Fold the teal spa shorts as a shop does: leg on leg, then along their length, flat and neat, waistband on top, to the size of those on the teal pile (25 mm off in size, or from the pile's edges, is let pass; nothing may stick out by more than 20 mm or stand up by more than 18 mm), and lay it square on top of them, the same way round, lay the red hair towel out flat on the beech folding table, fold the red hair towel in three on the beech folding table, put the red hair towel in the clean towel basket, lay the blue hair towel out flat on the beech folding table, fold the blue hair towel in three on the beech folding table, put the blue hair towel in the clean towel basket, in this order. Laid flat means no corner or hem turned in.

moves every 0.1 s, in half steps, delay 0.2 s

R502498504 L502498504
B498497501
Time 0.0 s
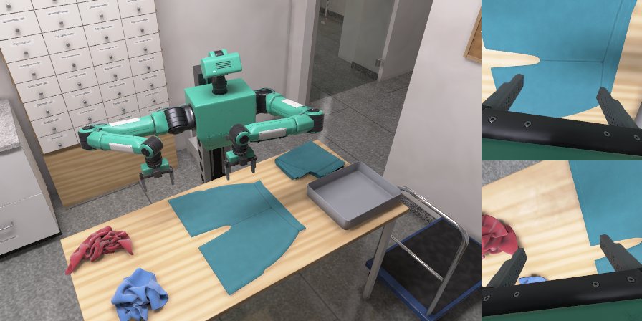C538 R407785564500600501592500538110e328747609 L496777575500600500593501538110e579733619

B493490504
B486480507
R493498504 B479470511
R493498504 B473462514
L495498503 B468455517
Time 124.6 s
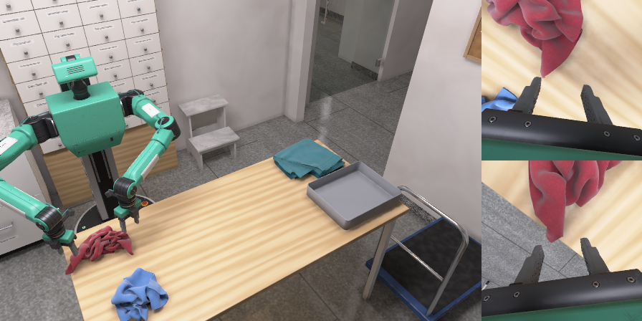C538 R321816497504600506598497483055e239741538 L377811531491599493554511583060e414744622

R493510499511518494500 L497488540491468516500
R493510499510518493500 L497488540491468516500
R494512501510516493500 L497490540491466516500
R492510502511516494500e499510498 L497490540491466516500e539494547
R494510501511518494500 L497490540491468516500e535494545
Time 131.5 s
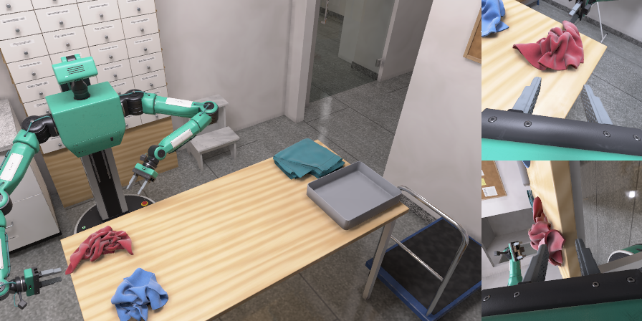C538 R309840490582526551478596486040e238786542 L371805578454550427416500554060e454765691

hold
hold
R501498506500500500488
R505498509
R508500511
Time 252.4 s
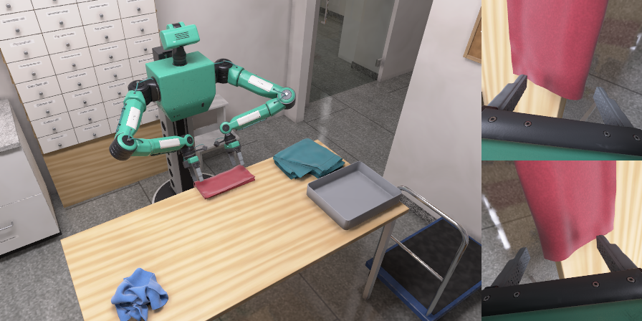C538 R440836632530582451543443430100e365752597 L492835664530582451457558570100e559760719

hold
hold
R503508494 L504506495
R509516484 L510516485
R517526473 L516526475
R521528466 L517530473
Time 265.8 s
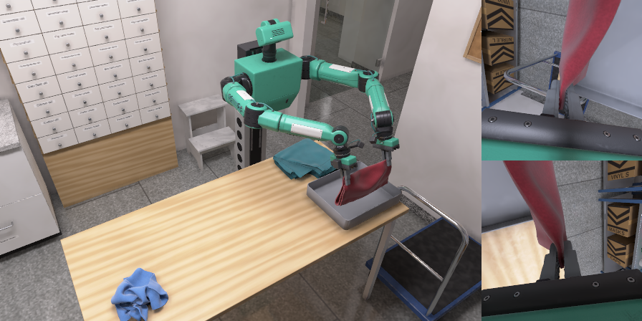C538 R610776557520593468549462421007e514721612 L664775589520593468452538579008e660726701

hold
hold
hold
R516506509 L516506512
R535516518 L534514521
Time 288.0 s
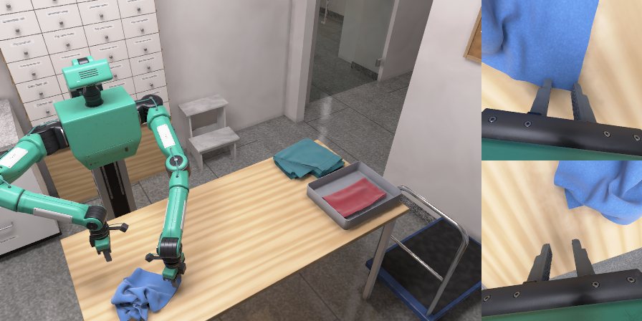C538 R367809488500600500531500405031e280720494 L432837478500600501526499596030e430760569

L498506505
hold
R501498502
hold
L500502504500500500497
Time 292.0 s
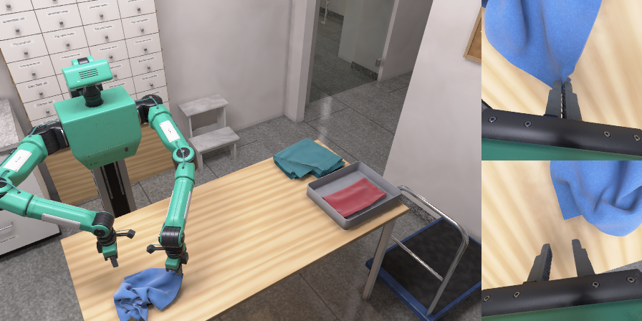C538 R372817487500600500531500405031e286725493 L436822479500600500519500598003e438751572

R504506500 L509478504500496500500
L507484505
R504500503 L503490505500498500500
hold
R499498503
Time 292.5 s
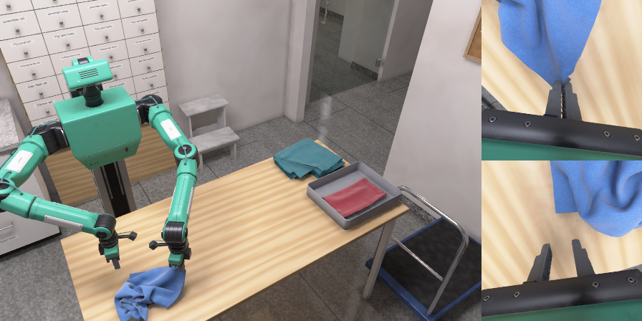C538 R373819487500600500531500405031e288726493 L438817479500600500515500599003e440748572

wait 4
L500498504
hold
hold
R507504505500502500497 L500498504
R514510509500502500497
R518516513500502500500
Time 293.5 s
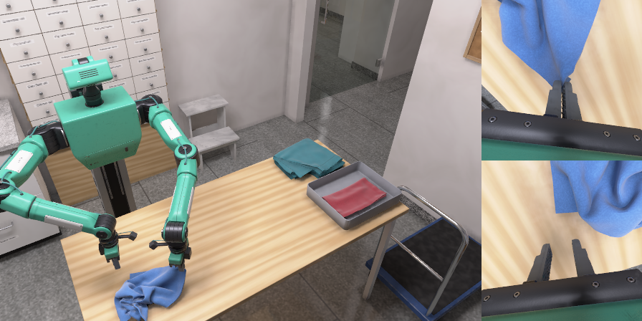C538 R373819487500600500531500405031e288726493 L438817479500600500515500599003e440748573

R521520514500504500500
R524524515500506500500
R526526515499506498500
R525528514499506498500
R520528512500506500500
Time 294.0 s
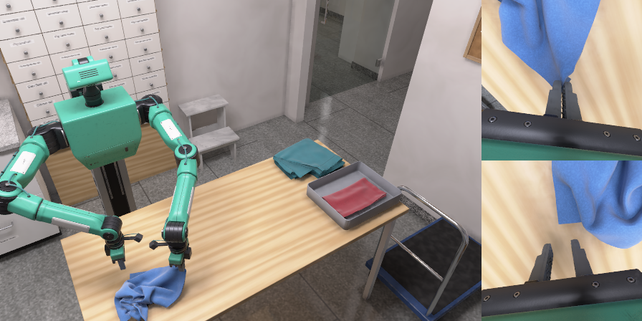C538 R378824489500600500527500404028e294729493 L439817479500600500515500599003e440748573

R514528509500506500500e531516504
R510528506500506500500
R504528500
R502530495
R502526492
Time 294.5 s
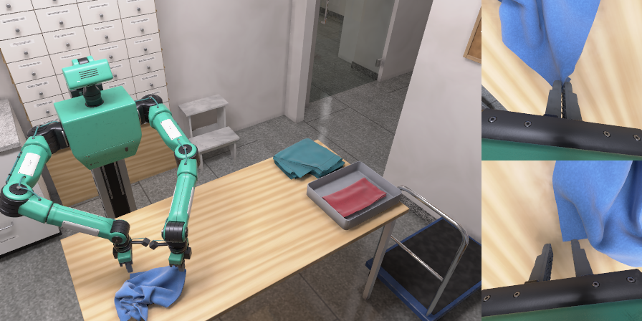C538 R383832491500600500522500402028e300733494 L439817479500600500515500599003e441748573

R503520489
R502510487
R502506487
R502504490
R502506495
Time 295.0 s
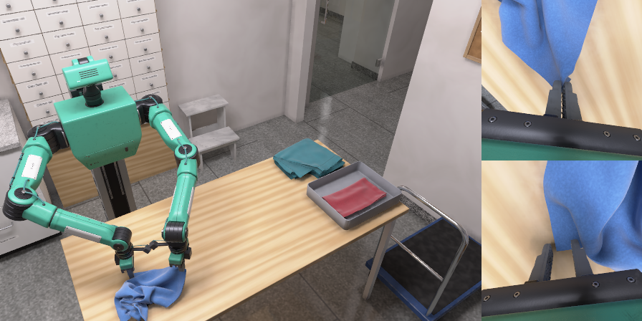C538 R384838488500600500522500402028e302738494 L439817479500600500515500599003e440748573

R501506497
R500506500
R498506501
R499504503
hold
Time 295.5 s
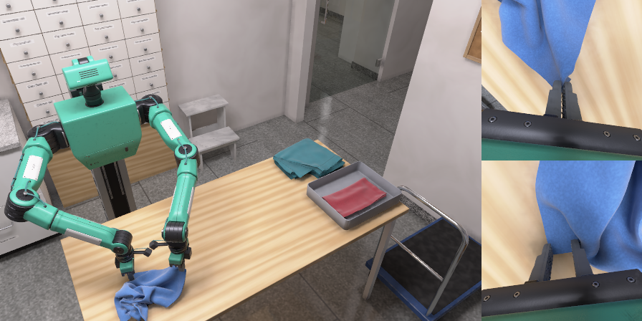C538 R384840487500600500522500402028e303740494 L439817479500600500515500599003e441748573

R499500503
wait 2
R499500503500500500497
R499502503500500500508
R501502502500500500497
hold
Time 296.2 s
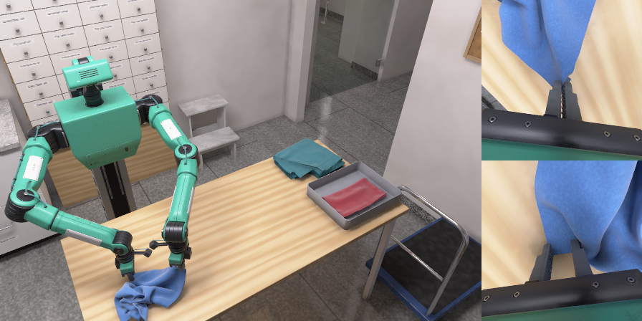C538 R384841487500600500522500402025e303740494 L439817479500600500515500599003e440748573

R499500503500500500497
hold
R499502503500500500497
hold
R499500503500500500497
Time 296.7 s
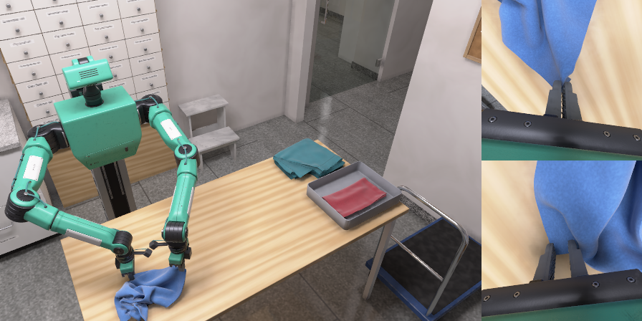C538 R384841486500600500522500402019e303740494 L439817479500600500515500599003e440748573

hold
R499502503500500500497
hold
R499500503500500500497
hold
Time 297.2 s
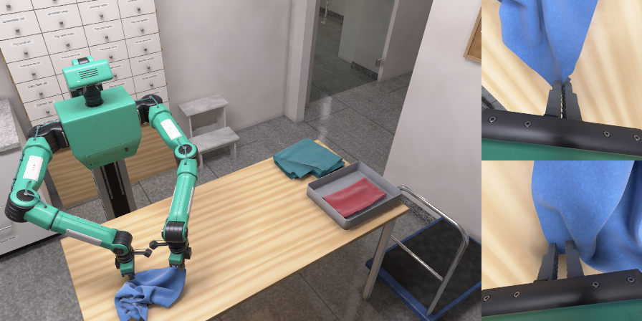C538 R385841486500600500522500402012e303740494 L439817479500600500515500599003e440748573

R499502503500500500497
hold
R499500503500500500497
hold
R498500501498500501536
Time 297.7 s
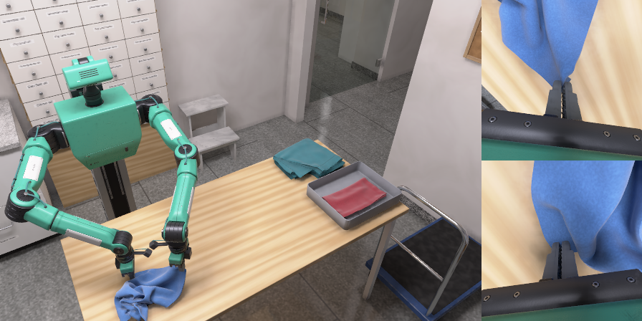C538 R384841487500600500522500402002e303740494 L439817479500600500515500599003e440748573

R498494501
R499488503500500500500
R502486499
R503488496
R502492495
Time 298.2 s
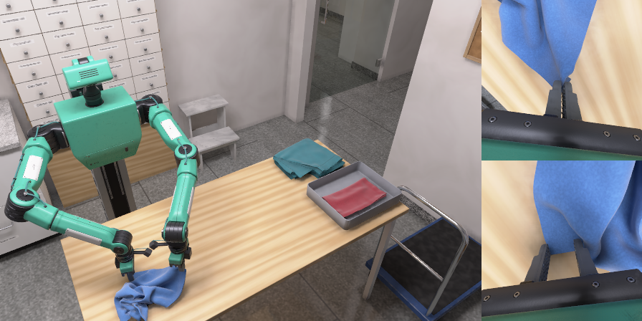C538 R384841487500600499522500402036e303740494 L439817479500600500515500599003e440748573

R500496496
hold
hold
hold
R504498500500500500497
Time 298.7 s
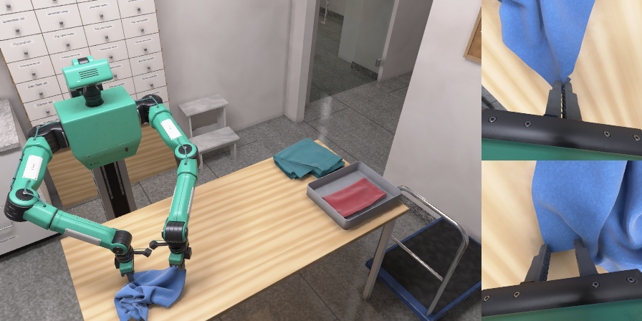C538 R385839485500600500522500402036e303739494 L439817479500600500515500599003e440748573

R508500498
R506506499
R503510501500500500496
R499510503
R499508503500500500508
hold
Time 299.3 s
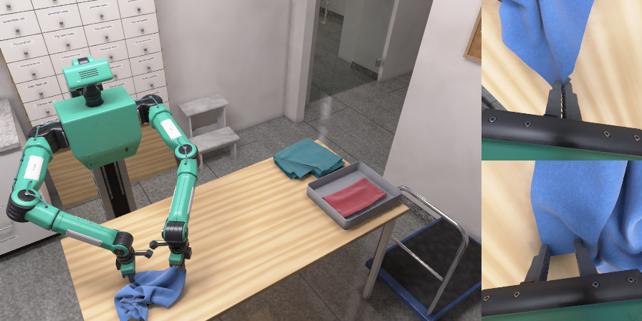C538 R386840484500600500522500402036e304740494 L439817479500600500515500599003e441748573

hold
R499502503498500501497
hold
R499502503500500500500
hold
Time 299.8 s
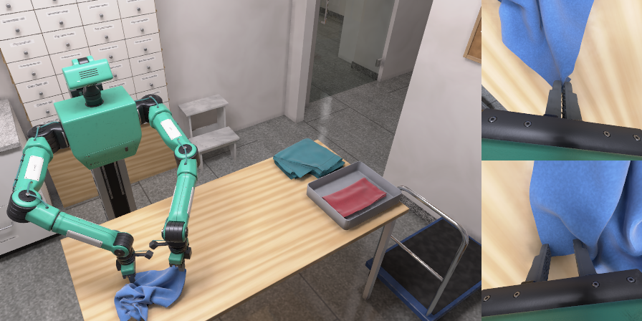C538 R386841484500600500522500402034e304741494 L439817479500600500515500599003e440748573

hold
R499502503500500500497
R499502503500500500496
R499502503500500500497
hold
R499502503500500500497
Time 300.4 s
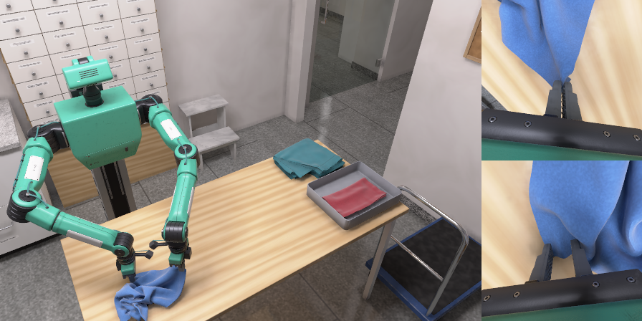C538 R386841484500600500522500402027e304741494 L439817479500600500515500599003e440748573

hold
R499502503500500500497
hold
R497502504500500500497
hold
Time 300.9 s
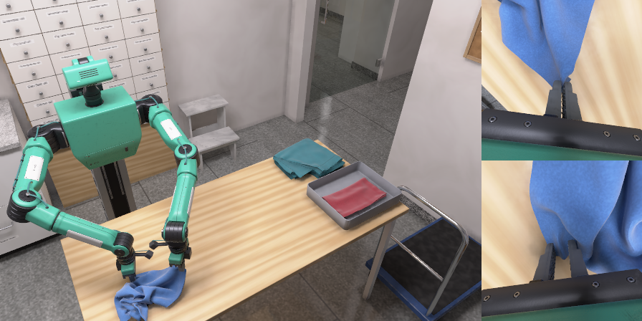C538 R386841484500600500522500402019e304741494 L439817479500600500515500599003e440748573

R499502503500500500497
hold
R499502503500500500497
hold
R497502504501500502497
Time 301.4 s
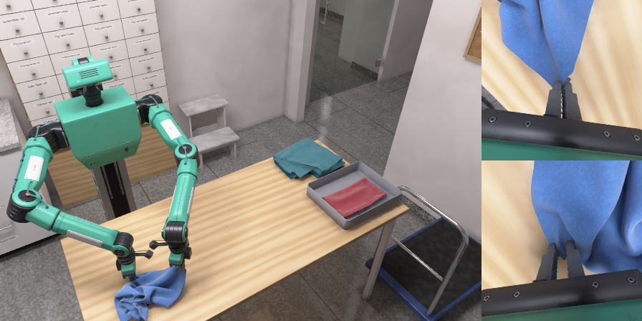C538 R386841484501600500522499402014e304741494 L439817479500600500515500599003e440748573

hold
R499502503500500500497
hold
hold
hold
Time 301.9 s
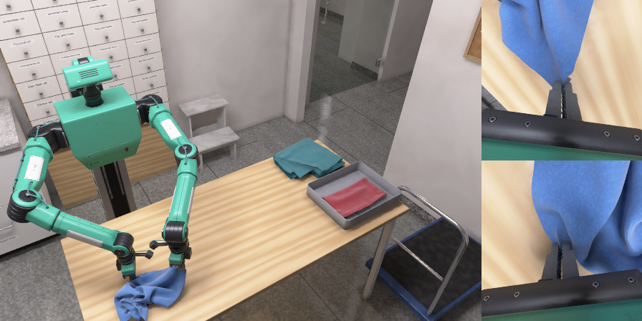C538 R386841484500600500522500402004e304741494 L439817479500600500515500599003e440748573

R499502503500500500497 L500498504499500498492
R499500503
R497492499 L500494504500498500500
R495484496 L503488505500494500500
R494474494498500501500 L505482509498492501500
R496468493 L506480511498492501500
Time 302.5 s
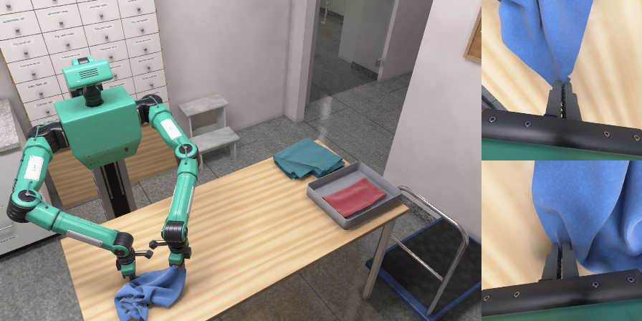C538 R386841484501600500522500402004e304741494 L439817480500600500515500599003e441748573

R498462492497500499500 L506478511498492501500
R496458488 L506476511497490499500
R495454487497498499500 L507472510497488499500
R497450486496498500500 L508470511496488500500
R499446485496498500500e501470502 L509468513496486500500
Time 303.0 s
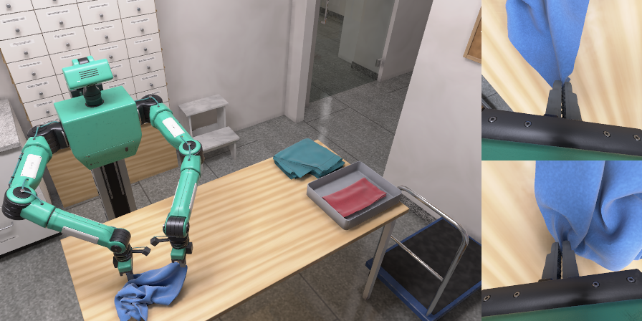C538 R385833481501600498522498402004e301736494 L440812481500600499507501600003e445745575

R500442484496498500500 L510464515496484500500
R504436482495496498500 L510460515496484500500
R506434481495496498500 L510458515494482501500
R507432480493494499500 L513458516493480499500
R511432478490490498500 L514458517493480499500
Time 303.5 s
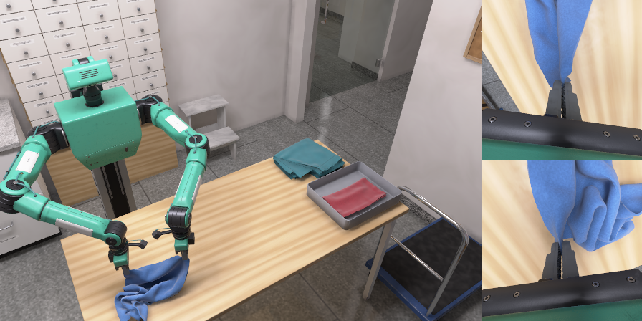C538 R385818477502600495524494403004e299728494 L443804484501600495494505600003e452740580

R513430477489488497500 L515456519490480498500
R511432478489488497500 L515454519490480498500
R511430478489486497500 L512454518490480498500
R513430477489486497500 L511452517489482497500
R513430477489486497500e504470507 L513452516489482497500e515470524
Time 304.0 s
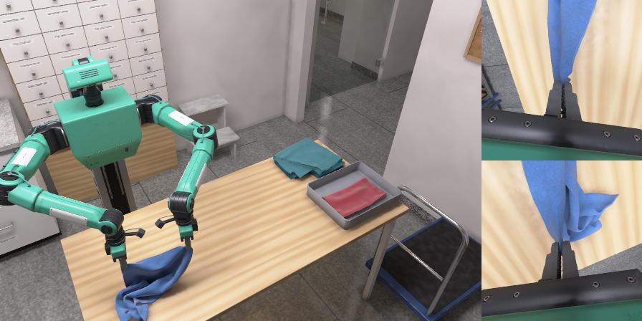C538 R388801470504599487532487406004e297719495 L447793488503599487476513596003e460734588

R514432479488488495500e505468509 L511450512489484497500
R512430480488490495500 L507448510488486495500
R512430480487490493500 L506446508488486495500
R513430482487490493500 L506442503487488493500
R514430483485490492500 L507438501487488493500
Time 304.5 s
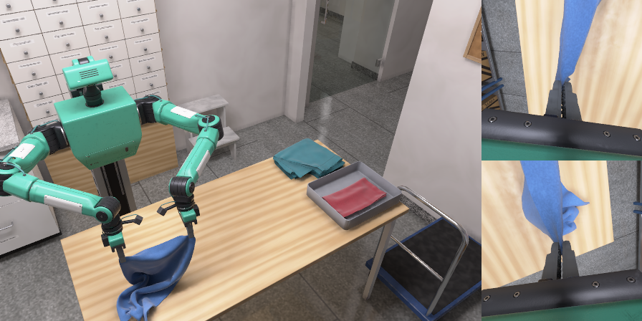C538 R392783464510597479541477412004e297711497 L450780491509597478462523590003e465726595

R515430485485492492500 L509436500485488492500
R515428485484492491500 L508434498484490491500
R515428485484492491500 L507432496484492491500
R513428486482494492500 L507432496484492491500
R511430487484496491500 L508430494484494491500
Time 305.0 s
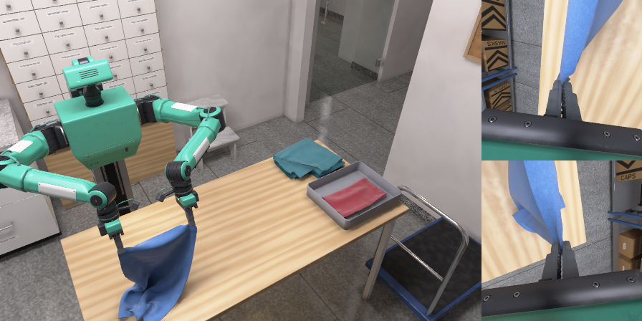C538 R396765459519593468546463419004e295704499 L452764491518593468455537581003e467718599

R510428488483498489500 L506432494484496491500
R507428487483498489500e501472511 L506430494484498491500
R508428489484500491500 L505430493485498490500
R507428492484500491500 L503428494485500490500
R507428492484500491500 L503430494485500490500
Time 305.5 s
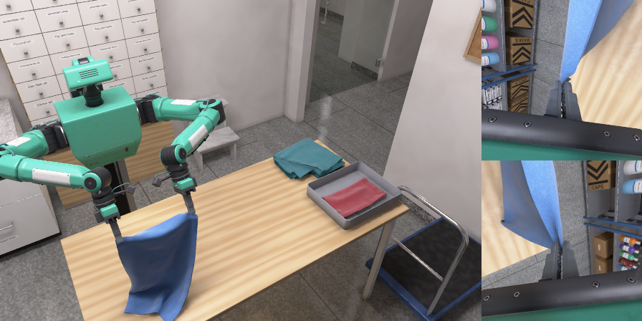C538 R399746455528585456545448428004e293697502 L454746489527585456455552573003e467710603

R504428491485500490500 L505430493484500491500
R504430491485500490500 L504430491484500491500
R505434493484500491500 L505432493486500491500
R504436495485500492500 L503436494486500491500
R503442496487500493500 L503440494486500491500
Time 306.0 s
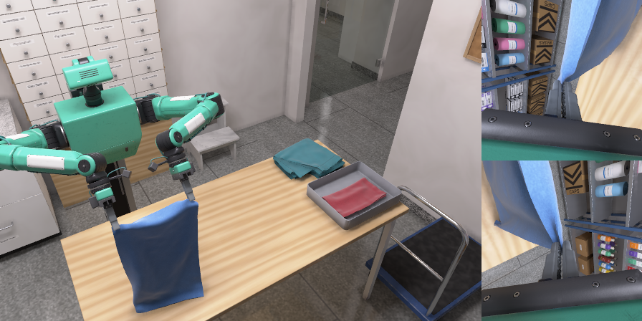C538 R401728452534576445540435435004e291691505 L456728486534576445460565565003e466704605

R503446496489500492500 L504446495487500493500
R503452496489500492500 L504450495490500494500
R501456497490500494500e505486509 L504454495490500494500
R500460500490500494500 L502458495490500494500
R500464500493500495500 L501462497493500495500
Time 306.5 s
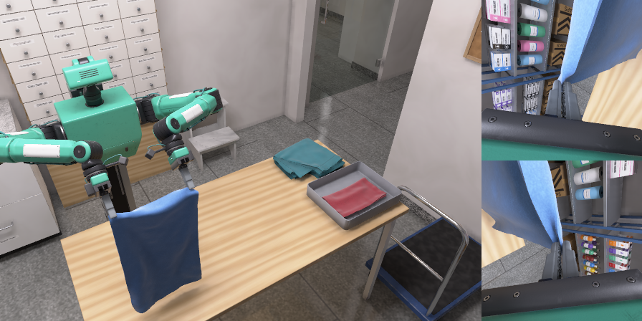C538 R402713450539567437535426443004e290687507 L457713484539568437464574558003e464699606

R500470500493500495500 L502468499494500497500e490484498
R500474500 L502474499494500497500e492488498
R498484501496500497500 L500484500
hold
hold
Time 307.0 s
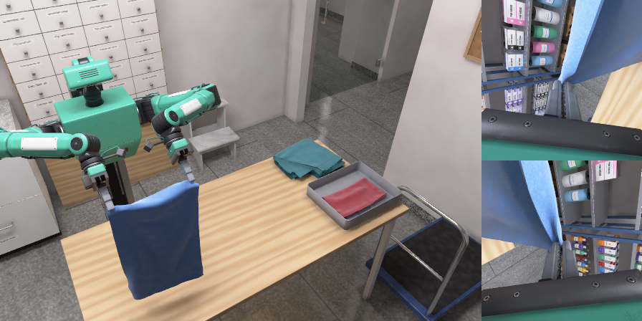C538 R403705449541562433533421447004e290684509 L458705483541562433467579553003e462695606

hold
hold
hold
R497498504
hold
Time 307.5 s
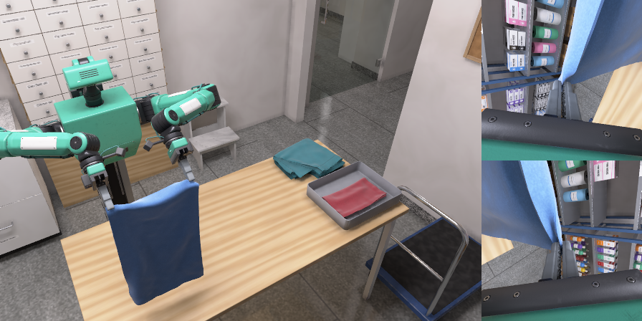C538 R403704449542561433532421448004e290684509 L458704483541562433468579552003e462695606

hold
hold
hold
hold
hold
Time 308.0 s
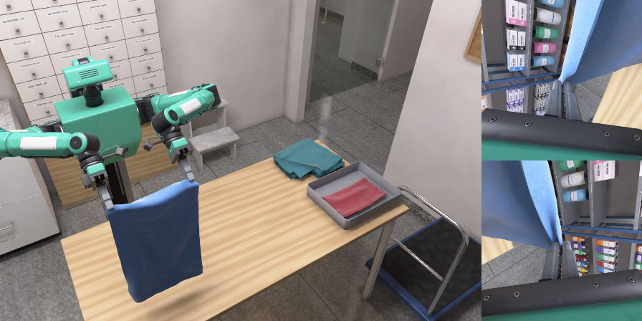C538 R402704449542561433532421448004e290684509 L458704483541562433468579552003e462695606

hold
hold
hold
hold
hold
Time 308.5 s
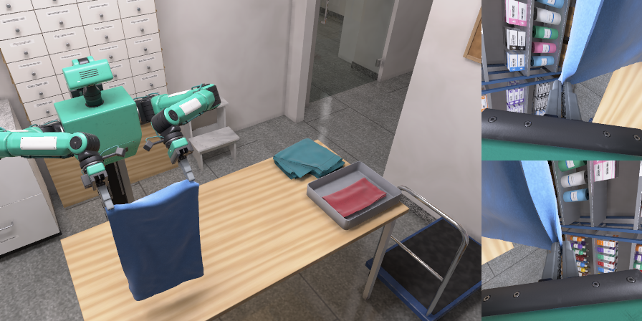C538 R402704449542561433532421448004e290684509 L458704483541562433468579552003e462695606

hold
hold
hold
hold
hold
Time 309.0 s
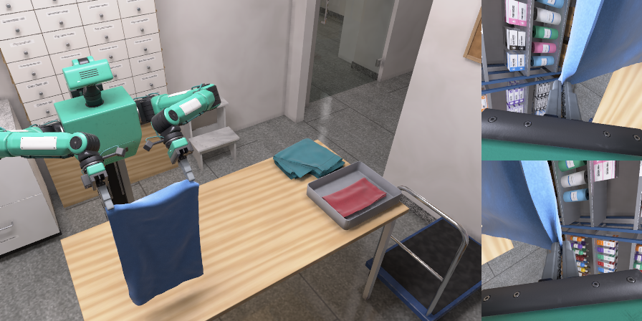C538 R402704449542561433532421448004e290684509 L458704483541562433468579552003e462695606

hold
hold
hold
hold
hold
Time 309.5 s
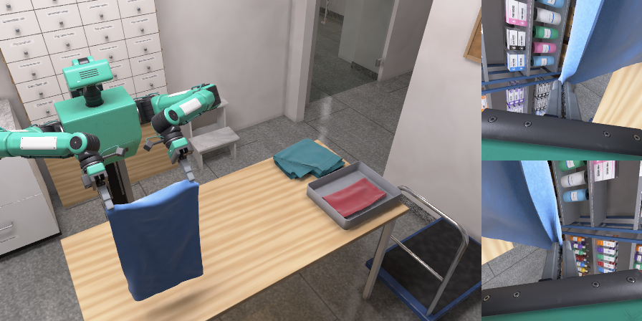C538 R402704449542561433532421448004e290684509 L458704483541562433468579552003e462695606

hold
hold
hold
hold
hold
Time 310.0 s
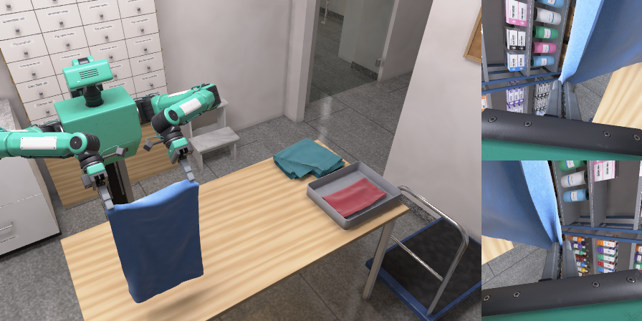C538 R402704449542561433532421448004e290684509 L458704483541562433468579552003e462695606

hold
R502502495 L503500496
R506506486 L509504486
R512510480 L514512479
R513514477 L514516479
R512520480 L514520483
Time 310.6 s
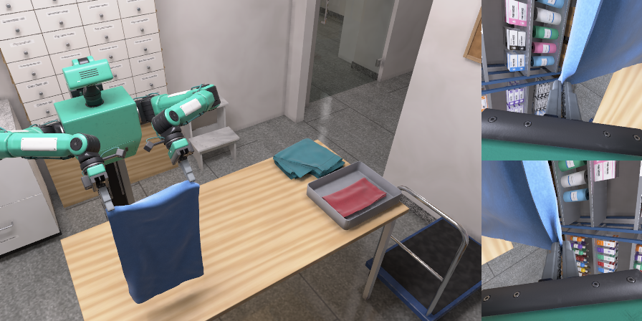C538 R403705448542561433532421448004e291685508 L459704481541562433468579552003e462696605

R509524486 L510524488
R503534494501500502500 L505534493503500501500
R499542498504500503500 L502542499505500502500
R493544508504500503500 L494544510505500502500
R485540524504500503500 L485540524504500503500
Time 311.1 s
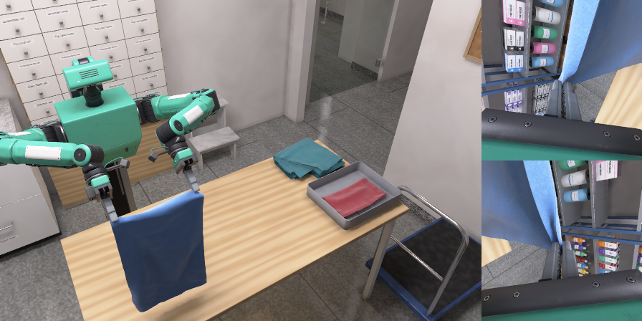C538 R406712443541562433533422447004e294688506 L462711476541562433467578553003e461699602

R475538543504500503500 L474538544505500504500
R467536556505500502500e468496499 L466536559505500504500
R462538561506500503500 L463538563505500504500
R463540558506500503500 L465540557506500503500
R464546556507500505500 L467544556506500503500
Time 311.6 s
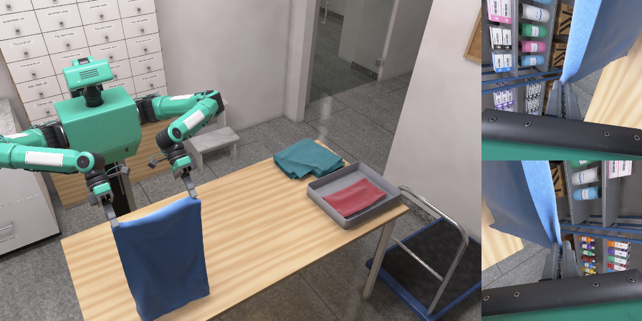C538 R402724450540566436534425444004e288690505 L458723484539566436465575557003e466702607

R464546556507500505500 L465546557506500503500
R463548558507500505500 L462548561509500504500
R462548561507500505500 L461548562510500506500
R461552562510500506500e478506498 L462552561510498506500e514508517
R462556561511500508500e483506498 L462556561510500506500
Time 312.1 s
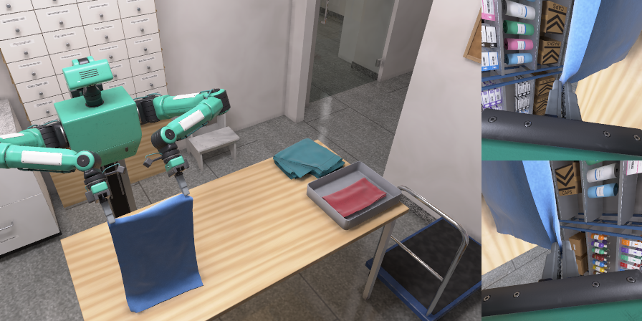C538 R392736465537571440537429440004e279690505 L448735499537571440463570561003e472705614

R462560561511500508500e486510496 L462558561511500508500
R463564563514500509500e487514493 L462562564514500509500
R461566562514500509500e489516492 L462564564514500509500
R459566563515500510500e491518491 L462566564514500509500
R460568565516500509500e494518492 L462568564516500509500
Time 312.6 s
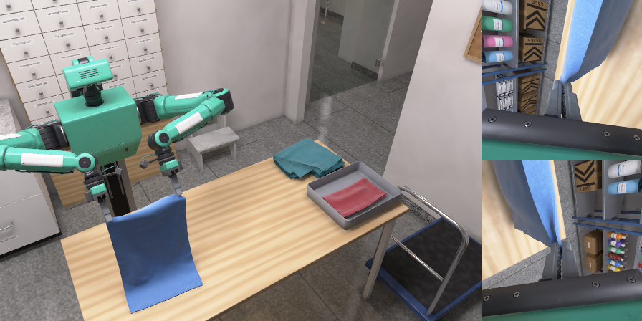C538 R382751481533578447541437434004e272692504 L438750515532578447459562567003e476708620

R462570564516500509500 L462568564516500509500
R461570562516500509500 L462568564516500509500
R462568561516500509500 L462568564516500509500
R462568561515500510500 L461568562514500509500
R462568561514500509500e506520490 L462568561514500509500
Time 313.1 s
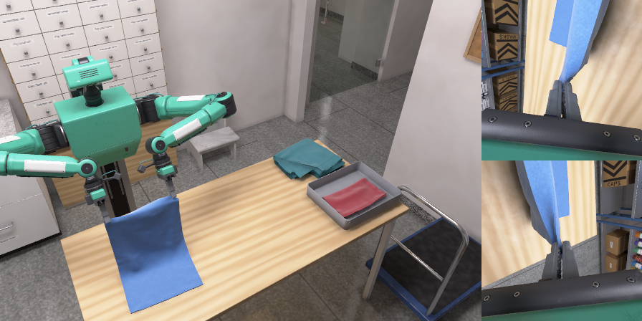C538 R372770497526587458546450426004e270697502 L429769531526587458455549574003e479714622

R462568561514500509500 L462566561514500509500
R461566559514500509500 L462566561514500509500e502524495
R461566559514500509500 L464566560513500507500
R461566559513500507500 L462564561513500507500
R464566560513500507500e516530487 L462564561514500509500
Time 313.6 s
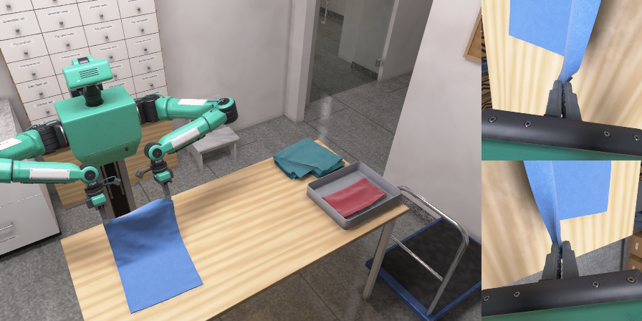C538 R362788513519593469549463421004e271703499 L419787547519593469451536579003e480722622

R464566560514500509500 L464564560513500507500
R465564557512500510500 L466564559511500508500
R466564555511500508500 L467564556511500508500
R468562554511500508500 L468562554513500507500
R468562551513500507500e519542490 L467562549513500507500
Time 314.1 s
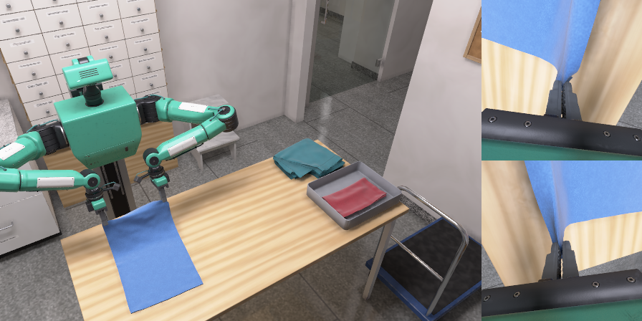C538 R354804527513597478551475418004e275712496 L410803561514597478450526583003e481731620

R470562546513500507500e518538491 L470560546513500507500
R473560542513500507500 L475558543511500508500e498538496
R479552536511500508500 L479552536511500508500e495534496
R484546529510500506500 L482546530510500506500e499532498
R486540521509500504500 L487540523509500504500e499528498
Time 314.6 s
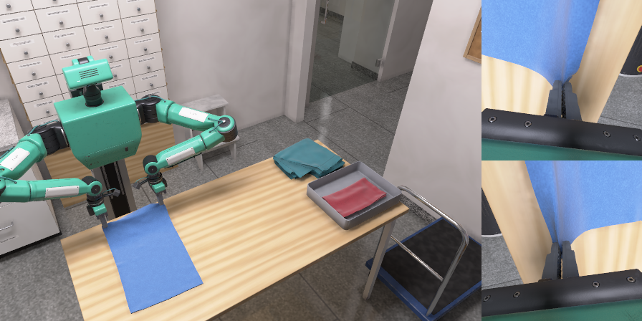C538 R345823540507599490552488416004e280723493 L402822575507599490448512585003e480743617

R489534517507500505500e494544497 L489532517507500505500e499522503
R491526514506500503500e489546497 L491526514505500504500e498518501
R494520510504500503500e490540498 L494520510504500503500
R496510505 L497510506
R496502502501500502500
